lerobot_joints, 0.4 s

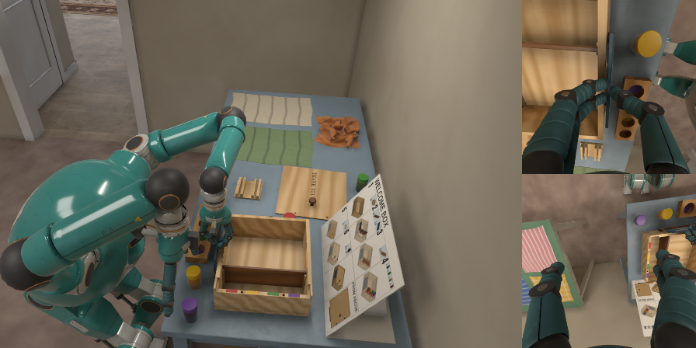R joints 24 145 33 72 140 -116 -68, 407 -336 387, 0 0 -100, 0 100 0, 126, tips 0 -75 146, 12 74 147, -12 74 147. L joints 141 46 -79 109 -68 88 -82, 404 -12 134, 3 0 -100, -100 -9 -3, 0, tips 0 8 144, 12 -8 146, -12 -8 146. Torso joints 329. Base. Camera 617 -837 1090, -9 77 -63, 99 14 4
{"right_j1.pos": 23.6, "right_j2.pos": 145.3, "right_j3.pos": 33.1, "right_j4.pos": 72.3, "right_j5.pos": 140.2, "right_j6.pos": -115.8, "right_j7.pos": -68.1, "right_grip.pos": 100, "right_thumb_x.pos": 0.0, "right_thumb_y.pos": -74.9, "right_thumb_z.pos": 145.6, "right_index_x.pos": 11.5, "right_index_y.pos": 73.6, "right_index_z.pos": 146.7, "right_middle_x.pos": -11.5, "right_middle_y.pos": 73.6, "right_middle_z.pos": 146.7, "left_j1.pos": 140.8, "left_j2.pos": 46.1, "left_j3.pos": -79.3, "left_j4.pos": 109.1, "left_j5.pos": -67.7, "left_j6.pos": 87.9, "left_j7.pos": -81.5, "left_grip.pos": 0, "left_thumb_x.pos": 0.0, "left_thumb_y.pos": 7.7, "left_thumb_z.pos": 144.4, "left_index_x.pos": 11.5, "left_index_y.pos": -7.8, "left_index_z.pos": 146.1, "left_middle_x.pos": -11.5, "left_middle_y.pos": -7.6, "left_middle_z.pos": 146.2, "t1.pos": 328.7, "forward.pos": 0.0, "left.pos": 0.0, "turn_left.pos": 0.0}

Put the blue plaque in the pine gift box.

{"right_j1.pos": 23.6, "right_j2.pos": 145.3, "right_j3.pos": 33.1, "right_j4.pos": 72.3, "right_j5.pos": 140.2, "right_j6.pos": -115.8, "right_j7.pos": -68.1, "right_grip.pos": 100, "right_thumb_x.pos": 0.0, "right_thumb_y.pos": -74.9, "right_thumb_z.pos": 145.6, "right_index_x.pos": 11.5, "right_index_y.pos": 73.6, "right_index_z.pos": 146.8, "right_middle_x.pos": -11.5, "right_middle_y.pos": 73.6, "right_middle_z.pos": 146.8, "left_j1.pos": 141.1, "left_j2.pos": 46.4, "left_j3.pos": -79.9, "left_j4.pos": 110.8, "left_j5.pos": -70.1, "left_j6.pos": 87.4, "left_j7.pos": -80.2, "left_grip.pos": 0, "left_thumb_x.pos": 0.0, "left_thumb_y.pos": -22.4, "left_thumb_z.pos": 125.4, "left_index_x.pos": 11.5, "left_index_y.pos": 16.5, "left_index_z.pos": 132.3, "left_middle_x.pos": -11.5, "left_middle_y.pos": 16.4, "left_middle_z.pos": 132.1, "t1.pos": 328.7, "forward.pos": -0.1, "left.pos": 0.1, "turn_left.pos": 0.0}
